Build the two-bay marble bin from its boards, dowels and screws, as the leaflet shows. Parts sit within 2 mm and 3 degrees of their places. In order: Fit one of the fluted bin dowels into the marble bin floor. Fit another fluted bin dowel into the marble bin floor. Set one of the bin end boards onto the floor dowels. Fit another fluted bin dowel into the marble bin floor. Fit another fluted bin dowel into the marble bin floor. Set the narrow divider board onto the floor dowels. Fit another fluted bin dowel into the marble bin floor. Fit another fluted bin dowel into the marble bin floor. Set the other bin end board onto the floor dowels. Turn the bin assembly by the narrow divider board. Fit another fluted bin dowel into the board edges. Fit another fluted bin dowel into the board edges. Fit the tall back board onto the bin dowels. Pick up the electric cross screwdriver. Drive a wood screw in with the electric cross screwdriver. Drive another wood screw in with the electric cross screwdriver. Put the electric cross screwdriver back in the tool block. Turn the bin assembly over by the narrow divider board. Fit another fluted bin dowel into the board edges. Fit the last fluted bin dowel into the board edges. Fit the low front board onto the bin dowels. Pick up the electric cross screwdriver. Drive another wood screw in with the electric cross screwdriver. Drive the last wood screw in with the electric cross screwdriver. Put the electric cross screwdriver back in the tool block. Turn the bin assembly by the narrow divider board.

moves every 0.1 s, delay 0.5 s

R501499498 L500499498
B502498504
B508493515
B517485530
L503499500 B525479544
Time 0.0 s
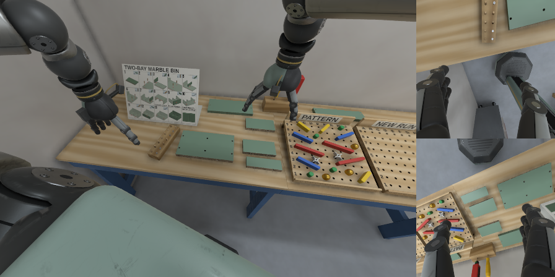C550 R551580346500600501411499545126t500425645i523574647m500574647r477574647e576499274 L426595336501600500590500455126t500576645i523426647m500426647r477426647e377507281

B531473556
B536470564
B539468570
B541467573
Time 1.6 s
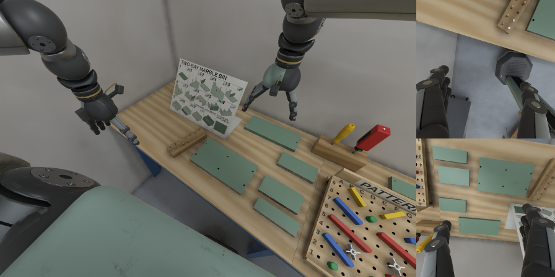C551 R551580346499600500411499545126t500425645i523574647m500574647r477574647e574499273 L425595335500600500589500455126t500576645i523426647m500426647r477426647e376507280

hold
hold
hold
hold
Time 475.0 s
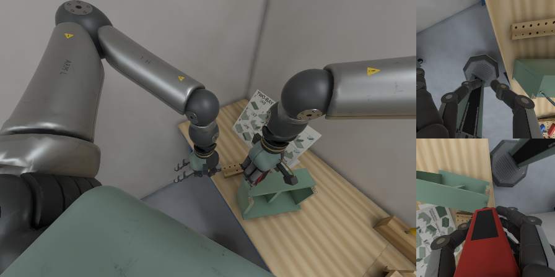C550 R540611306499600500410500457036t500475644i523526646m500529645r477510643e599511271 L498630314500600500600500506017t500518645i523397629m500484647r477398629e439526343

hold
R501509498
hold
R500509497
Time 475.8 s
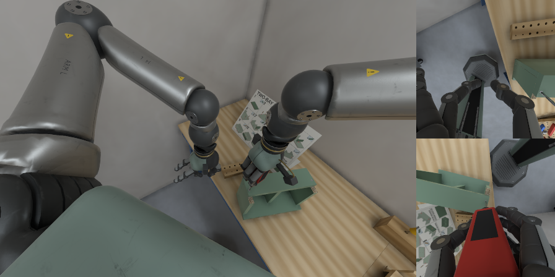C550 R540611306499600500410499457036t500475644i523526646m500529645r477509643e599511271 L498630314500600500600500506017t500518645i523397629m500484647r477398629e438526343

hold
hold
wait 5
R501493497
R504480496
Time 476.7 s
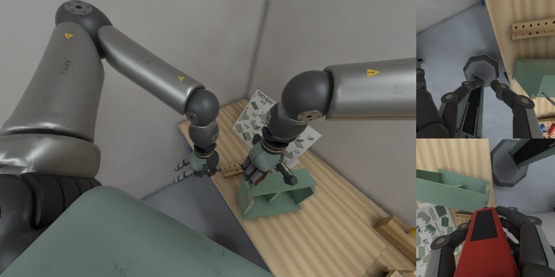C550 R540611306499600501410500456036t500476644i523526646m500529645r477508642e599511271 L498630314500600500600500506017t500518645i523397629m500484647r477398629e438526343

R521478492
R541484485
R554495481500501500500e539500463
R558504480500501500500e538505462
R558508481500501500500i500474492e536510461
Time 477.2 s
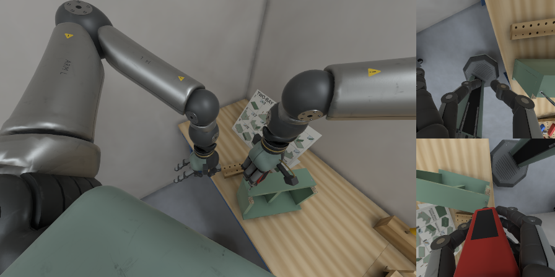C550 R540609306499600500410499457036t500476644i523527647m500529646r477508642e599509269 L498630314500600500600500506017t500518645i523397629m500484647r477398629e438526342

R556508481500502500500e533512460
R555508481e530513459
R556508481e527515458
R555508481500501499500e522516460
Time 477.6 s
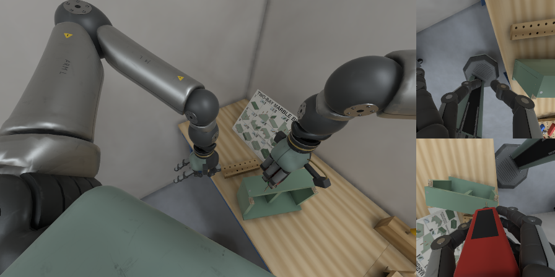C550 R558605300499600500409499458036t500476644i523527647m500529646r477508642e615509253 L498629314500600500600500506017t500518645i523397629m500484647r477398629e438525342

R556508481e519517460
R556508482500501500500e516517461
R556507483500502500500e513517464
R556507482e510517467
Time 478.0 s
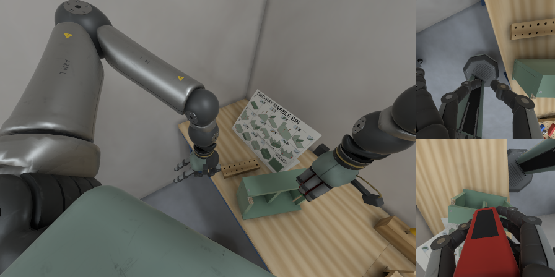C550 R582609291498600500408498460036t500476644i523527647m500529646r477508642e628515234 L498630314500600500600500506017t500518645i523397629m500484647r477398629e438526342

R555508481500501499500e507517471
R555507482500501499500e505515474
R555507482500502499500e504514478
R555507483e503513483
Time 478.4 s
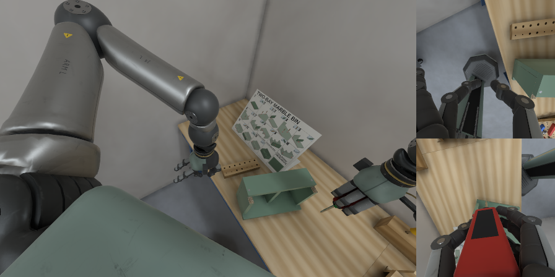C550 R603613285498600501408498461036t500476644i523527647m500529646r477508642e634521220 L498629314500600500600500506017t500518645i523397629m500484647r477398629e438525343

R556507483500501499500e502511488
R556507482500501499500e501507493
R555506483500502499500e501505499
R554506484e501503505
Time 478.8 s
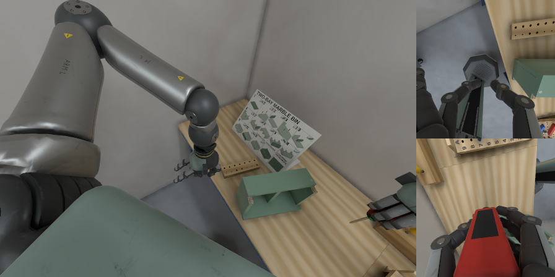C550 R631618275497600501407498463036t500476644i523527647m500529646r477508642e638530203 L498629314500600500600500506017t500518645i523397629m500484647r477398629e438525343

R555506483e501502509
R555506484501501499500r500494498e502504515
R555506484
R554507484500501499500
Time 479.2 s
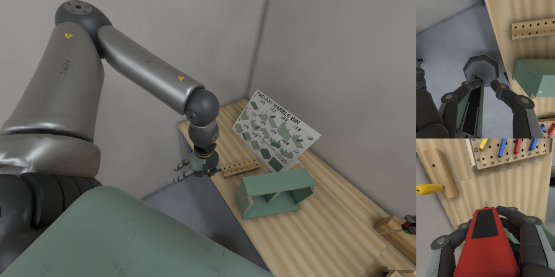C550 R656622267497600501406498465036t500476644i523527647m500529646r477508642e638535198 L498630314500600500600500506017t500518645i523397629m500484647r477398629e437526343

R554507484
R548510487500501499500
R540513489
R523514494
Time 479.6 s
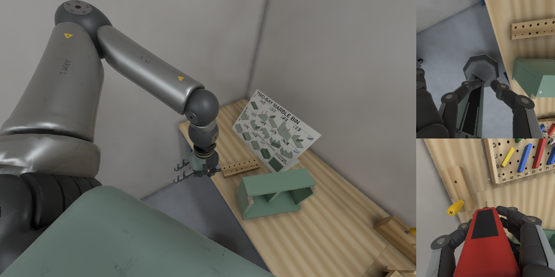C550 R680626259497600501406497467036t500476644i523527647m500529646r477508643e639537203 L498630314500600500600500506017t500518645i523397629m500484647r477398629e437526343

R508513499
R500507500
hold
R497497499
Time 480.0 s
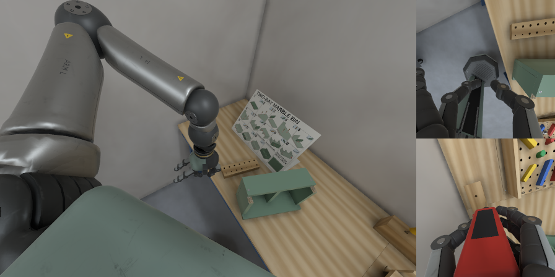C550 R702631251497600501405497468036t500476644i523527647m500529646r477508643e639542222 L498630314500600500600500506017t500518645i523397629m500484647r477398629e437526343

hold
hold
hold
R496497500
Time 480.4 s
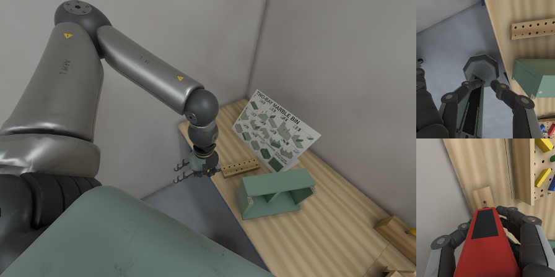C550 R707636250497600501405498468036t500476644i523527647m500529646r477508643e638547226 L498630314500600500600500506017t500518645i523397629m500484647r477398629e437526342

R495497500
R495497499
R496497499
hold
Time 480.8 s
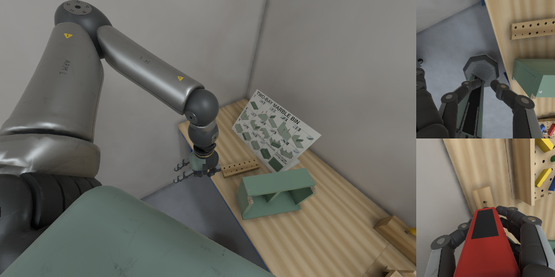C550 R707636250498600501405498468036t500476644i523527647m500529646r477508643e638547226 L498630314500600500600500506017t500518645i523397629m500484647r477398629e437526343

hold
R498501502500500499500e499507507
R498505504e498512511
R498506505500500499500e498512512
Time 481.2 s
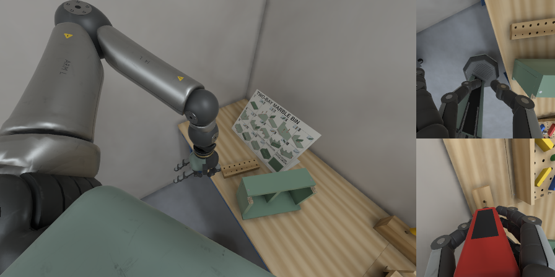C550 R707636251498600501405498468036t500476644i523527647m500529646r477508643e638546224 L498630314500600500600500506017t500518645i523397629m500484647r477398629e437526343

R499505504e498509512
R498503502500500499500e498507508
R497501500e499506505
R497502498e499505504
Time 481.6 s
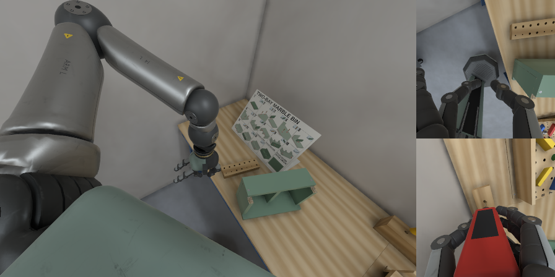C550 R707638252498600501405499468036t500476644i523527647m500529646r477508643e638548226 L498630314500600500600500506017t500518645i523397629m500484647r477398629e437526343

R497504498e500505504
R497507499e499507505
R497510499e498510506
R497512500e498511507
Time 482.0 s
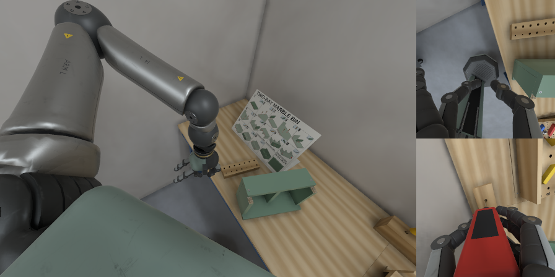C550 R707640253499600501405500468036t500476644i523527647m500529646r477508643e638551228 L498630314500600500600500506017t500518645i523397629m500484647r477398629e437526342

R497515500e498513508
R497516499
R497515498
R497512499
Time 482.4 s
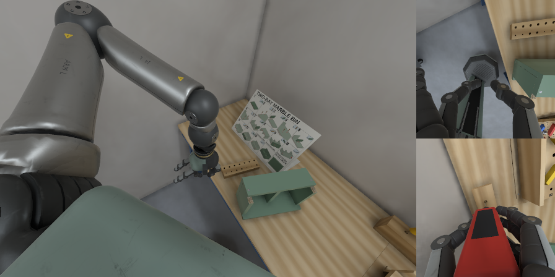C550 R707644253499600501405500468036t500476644i523527647m500529646r477508643e638553228 L498630314500600500600500506017t500518645i523397629m500484647r477398629e437526343

R497510499
R497506499
R497502499
hold
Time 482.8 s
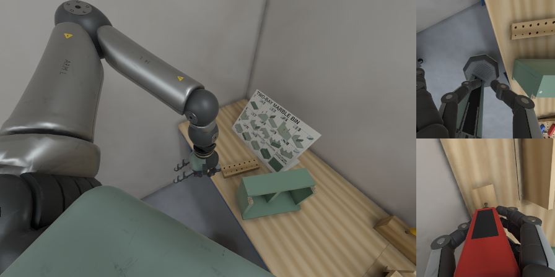C550 R707652253499600501405500468036t500476644i523527647m500529646r477508643e637558230 L498630314500600500600500506017t500518645i523397629m500484647r477398629e437526343

Ri500474491m500484496r500493496
hold
hold
hold
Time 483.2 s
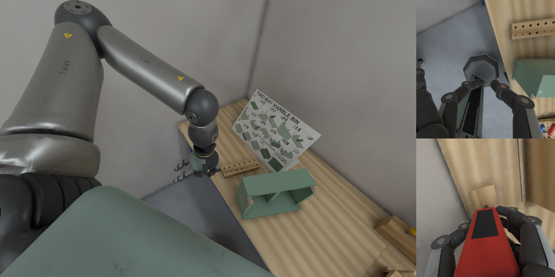C550 R707656253499600501405500468036t500476644i523527647m500529646r477508643e636561231 L498630314500600500600500506017t500518645i523397629m500484647r477398629e437526343

hold
R497497498
hold
hold
R496497499
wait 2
R497498499
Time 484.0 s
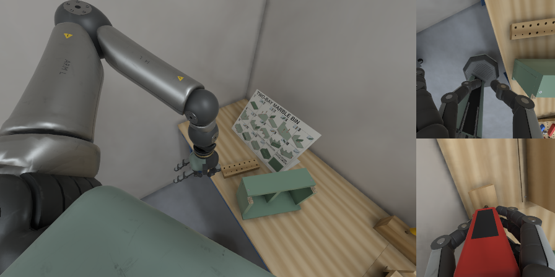C550 R708656253500600501405500468036t500476644i523527647m500529646r477508642e636561231 L498630314500600500600500506017t500518645i523397629m500484647r477398629e437526343

R497500499
R496501499
R496501499
R497501498
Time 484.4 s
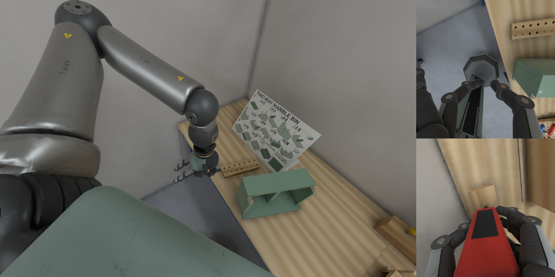C550 R707656253500600501405500468036t500476644i523527647m500529646r477508642e637561230 L498630314500600500600500506017t500518645i523397629m500484647r477398629e437526343

R497501498
R497501499
R497501499
R497497499
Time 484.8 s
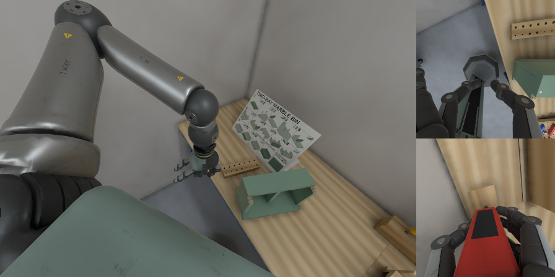C550 R707657253500600501405500468036t500476644i523527647m500529646r477508642e636562231 L498630314500600500600500506017t500518645i523397629m500484647r477398629e437526342

hold
hold
hold
hold
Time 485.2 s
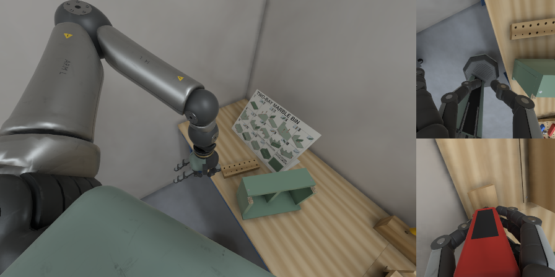C550 R708658253500600501405500468036t500476644i523527646m500529646r477508642e636563232 L498630314500600500600500506017t500518645i523397629m500484647r477398629e438526343

hold
R497498498t500519493i500486496m500492498r500497498
R497499498500501500500t500501500i500499500m500499500r500499500
Rt500499500i500501500m500501500r500501500
R496499499500499500500
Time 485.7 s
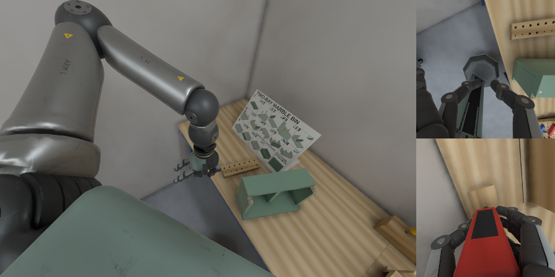C550 R708658253499600501405500468036t500476644i523527647m500529646r477508642e636563232 L498630314500600500600500506017t500518645i523397629m500484647r477398629e437526343

Rt500500499i500501500m500501500r500502500
Ri500501500m500501500
Rt500496500i500505500m500505500r500507501
R497496499t500491501i500508500m500511501r500520503
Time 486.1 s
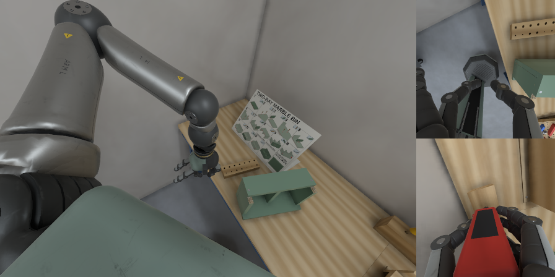C550 R708658253500600501405500469039t500473644i523528647m500530646r477508643e636563232 L498630314500600500600500506017t500518645i523397629m500484647r477398629e437526343

R498485499t500486501i500509500m500515500r500531503
R498471498t500490501i500505500r500532502
R497458499t500495500m500503500r500515501
R497451499t500499500m500498500r500503501
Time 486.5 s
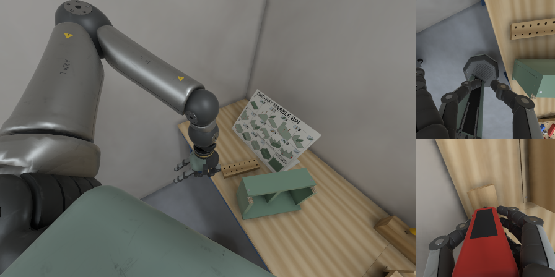C550 R707658253499600501405500468042t500472644i523530647m500532646r477509642e636563231 L498630314500600500600500506017t500518645i523397629m500484647r477398629e437526343

R497452499m500495501
R495459499m500495501
R486471501501501500500m500496500
R474484504503501501500m500496500
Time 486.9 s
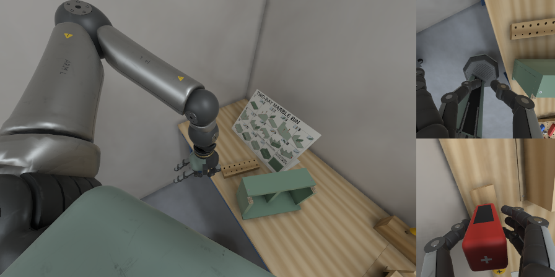C550 R707648253499600501405500468066t500461645i523537647m500545646r477540646e638555228 L498630314500600500600500506017t500518645i523397629m500484647r477398629e437526343

R461497507506501502500
R452506510508501502500
R446510512511501502500
R444512513512501503500
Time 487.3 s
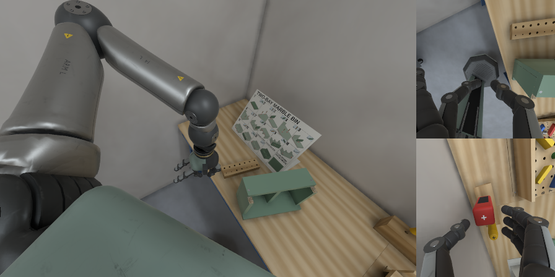C550 R706631253500600502405500469061t500461645i523537647m500540647r477537647e639544222 L498630314500600500600500506017t500518645i523397629m500484647r477398629e437526342

R442514514514501504500
R441515514515501505500
R442515513515502505500
R442516513516502505500
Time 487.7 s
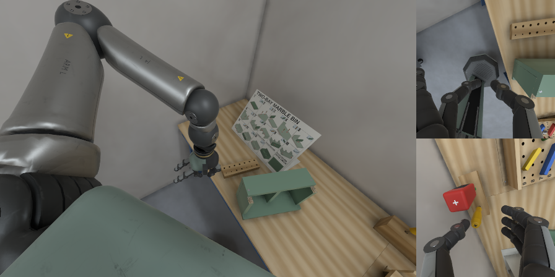C550 R687633259498599513405502470058t500461645i523537647m500537647r477537647e639545197 L498630314500600500600500506017t500518645i523397629m500484647r477398629e437526343

R442516513517501505500
R442516512517501506500
R441516512517501506500
R442516513518501506500
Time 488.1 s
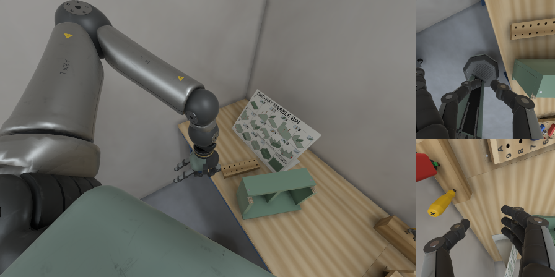C550 R663639265494594533404503473058t500461645i523537647m500537647r477537647e635553178 L498630314500600500600500506017t500518645i523397629m500484647r477398629e437526343

R442516513518502506500e498498495
R442516513517502506500e505496508
R442517512516501505500e512500521
R442517512516501505500
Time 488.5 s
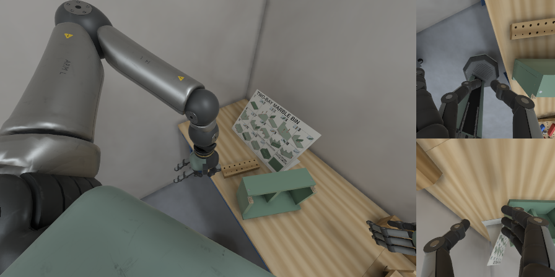C550 R639645272489583555403503476058t500461645i523537647m500537647r477537647e629556166 L498630315500600500600500506017t500518645i523397629m500484647r477398629e438526343

R441518512515501505500
R441517513514500505500
R441517513513500504500
R443516513512501504500
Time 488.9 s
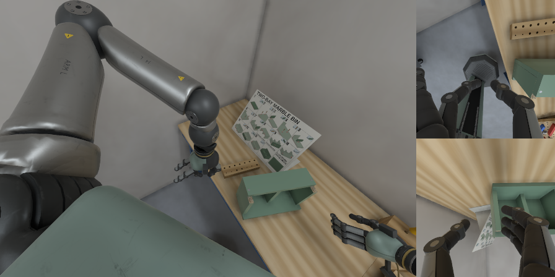C550 R619650279486568572402502480058t500461645i523537647m500537647r477537647e629556165 L498630315500600500600500506017t500518645i523397629m500484647r477398629e438526343

R448516515510501503500e495551546
R456515518508501502500e488550530
R469511518505500502500e487538519
R486507515502500501500
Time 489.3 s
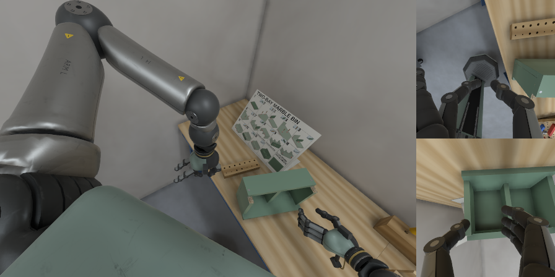C550 R595657285483551585402499480058t500461645i523537647m500537647r477537647e636562181 L498630315500600500600500506017t500518645i523397629m500484647r477398629e438526343

R496503510501500500500
hold
R500500500
hold
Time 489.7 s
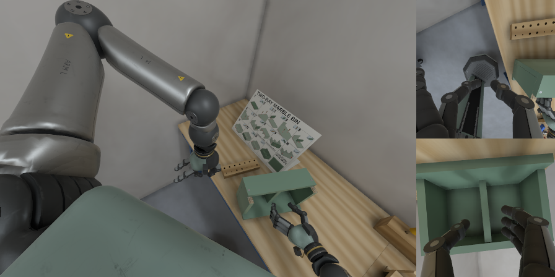C550 R574664294482538591402498481058t500461645i523537647m500537647r477537647e633586201 L498630314500600500600500506017t500518645i523397629m500484647r477398629e438526343

hold
hold
hold
R500501500
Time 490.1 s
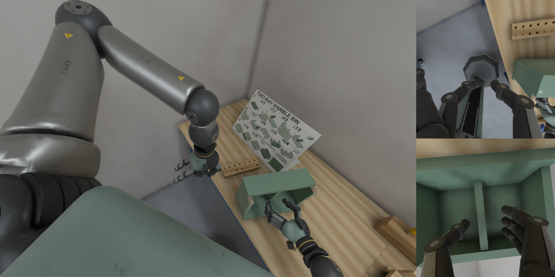C550 R573665297482537591402498481058t500461645i523537647m500537647r477537647e632588203 L498630314500600500600500506017t500518645i523397629m500484647r477398629e438526343

hold
R500500499
hold
R499499499
Rt500502500i500498500m500498500r500498500
Rt500505500i500495500m500495500r500495500
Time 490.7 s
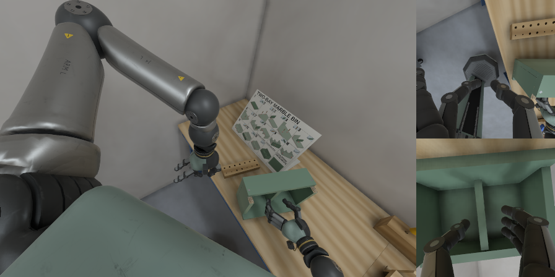C550 R574666297482537591402498481058t500461645i523537647m500537647r477537647e632588204 L498630314500600500600500506017t500518645i523397629m500484647r477398629e438526343

R499500501500501501500
R500502506500501500500t500505500i500495500m500495500r500495500
R500504512500500499500t500505500
R500505515t500514497i500492499m500492499r500492499
R499506515t500502500i500499500m500499500r500499500
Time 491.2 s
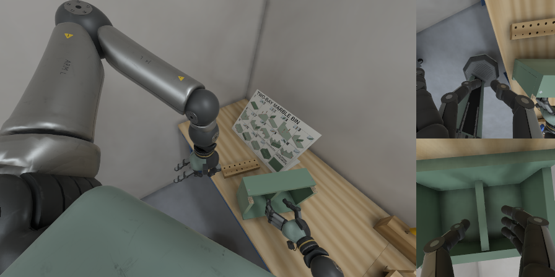C550 R574666297482537591402498481057t500462645i523536647m500536647r477536647e633588203 L498630314500600500600500506017t500518645i523397629m500484647r477398629e438526343

R498506514t500499500
R497504512
R497503510
R498503508
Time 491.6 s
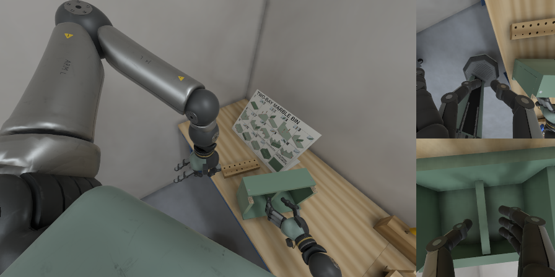C550 R574667301482537591402498482047t500467645i523531647m500531647r477531647e632590207 L498630315500600500600500506017t500518645i523397629m500484647r477398629e438526343

R498502505
R498500503
R499500501
hold
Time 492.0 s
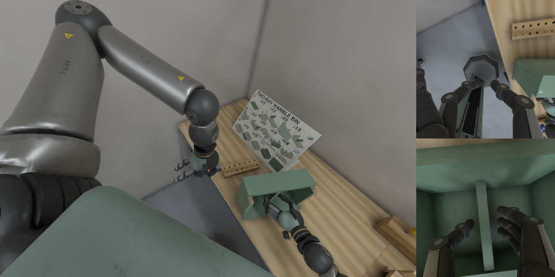C550 R573670307482537591402498482043t500469644i523530647m500530647r477530647e630593211 L498630314500600500600500506017t500518645i523397629m500484647r477398629e438526343

hold
Ri500499500m500499500r500499500
Rt500503500i500496500m500496500r500496500
R499499499500501501500t500504500i500495500m500495500r500495500
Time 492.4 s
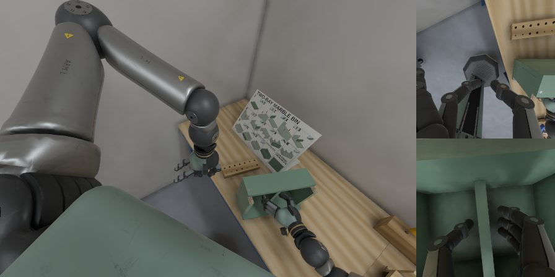C550 R573671309482537591402498482045t500468645i523530647m500530647r477530647e630593212 L498630314500600500600500506017t500518645i523397629m500484647r477398629e438526343

R499499499500500500500t500504500i500495500m500495500r500495500
Rt500504500i500495500m500495500r500495500
Rt500504500i500495500m500495500r500495500
Rt500504500i500495500m500495500r500495500
Rt500504500i500495500m500495500r500495500
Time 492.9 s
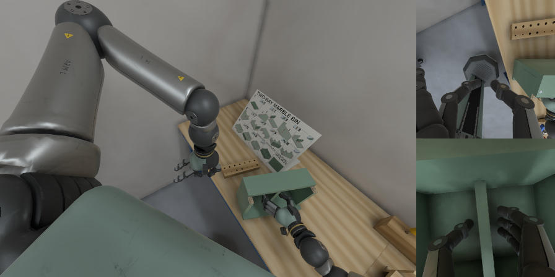C550 R573671309483537591402497482040t500470645i523528647m500528647r477528647e630594212 L498630314500600500600500506017t500518645i523397629m500484647r477398629e438526343

Rt500504500i500495500m500495500r500495500
Rt500504500i500495500m500495500r500495500
Rt500504500i500495500m500495500r500495500
Rt500504501i500495500m500495500r500495500
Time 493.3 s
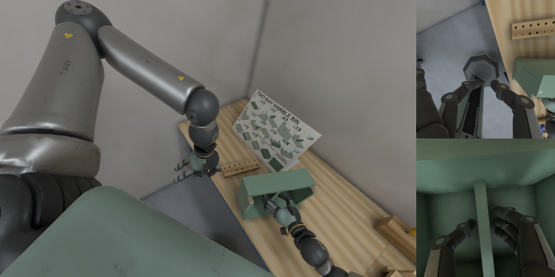C550 R573671309482537591402498482031t500474645i523522647m500522647r477522647e630593212 L498630314500600500600500506017t500518645i523397629m500484647r477398629e438526343

Rt500504501i500495500m500495500r500495500
Rt500504500i500495500m500495500r500495500
Rt500499500i500495500m500495500r500495500
Rt500508497i500496498m500496498r500496498
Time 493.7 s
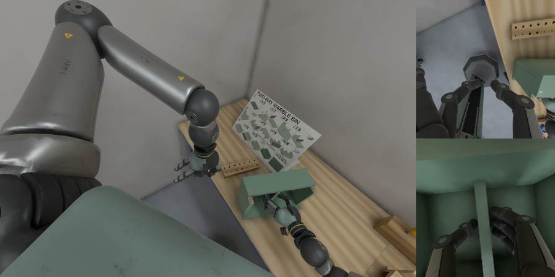C550 R573671309482537591402498482021t500478644i523517647m500517647r477517647e630593212 L498630314500600500600500506017t500518645i523397629m500484647r477398629e438526343

R500500500t500522490i500490495m500489495r500489495
Rt500535480i500483491m500483491r500483491
Rt500537477i500481491m500481491r500481491
Rt500536478m500481491r500481491
R499498499
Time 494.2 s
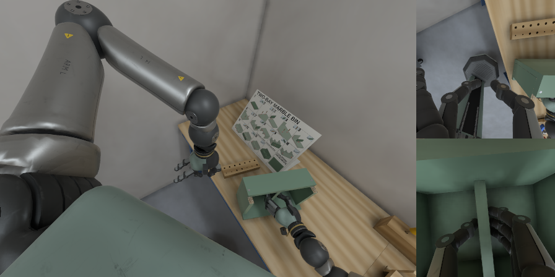C550 R573671309482537591402498482015t500479645i523512647m500512647r477512647e630593212 L498630314500600500600500506017t500518645i523397629m500484647r477398629e438526343

R499491499i500481491
R499483499
R499471501e507486497
R499465501e508483495
R499468499e506485496
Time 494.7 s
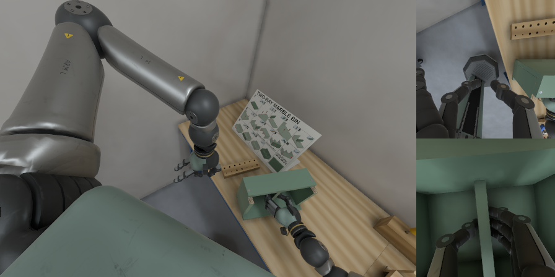C550 R573671309482537591402498482012t500482644i523511646m500512646r477512646e630593212 L498630314500600500600500506017t500518645i523397629m500484647r477398629e438526343

R498479498e503491499
R499488499e500497500
R499495499e498502499
Re499501500
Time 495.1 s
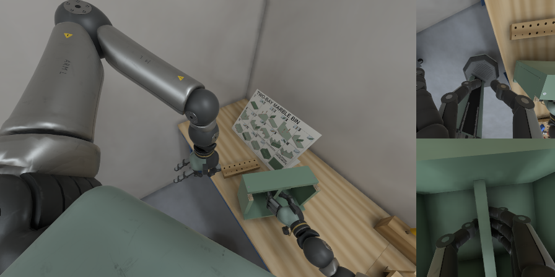C550 R573663309483538591402498482012t500483644i523511646m500512646r477512646e632588209 L498630314500600500600500506017t500518645i523397629m500484647r477398629e437525342

Rt500535479m500480490r500480490
hold
hold
hold
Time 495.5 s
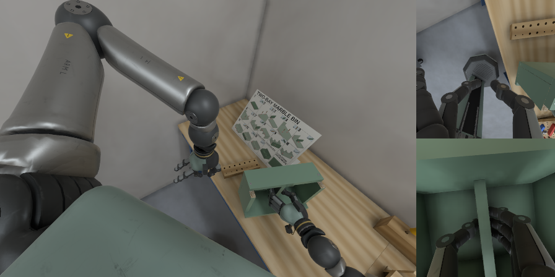C550 R573659308483538591402498482012t500483644i523511646m500512646r477512647e633586208 L498630314500600500600500506017t500518645i523397629m500484647r477398629e438526342

B500500501
hold
B500500502
B500500503
